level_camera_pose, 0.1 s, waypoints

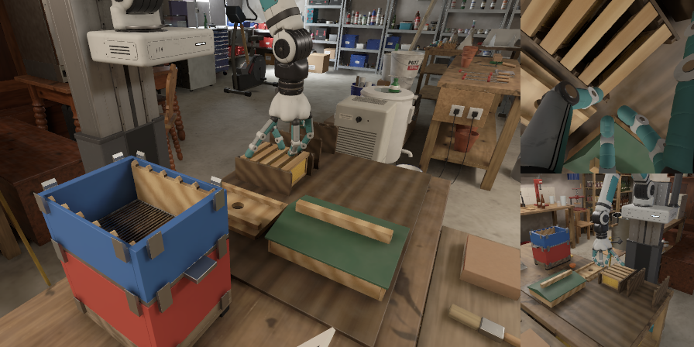R 78 324 762, 3 100 8, 75 3 -66, 27, tips 0 -21 147, 112 -36 130, 13 17 146, -13 18 146, -113 -37 129. Base. Camera 467, 0 47 88, 100 -1 0
R520581440503600508575503434027t500500500i500500500m500500500r500500500l500500500 B500500500

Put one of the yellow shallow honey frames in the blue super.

R525585448503600509581503441028 B500499500
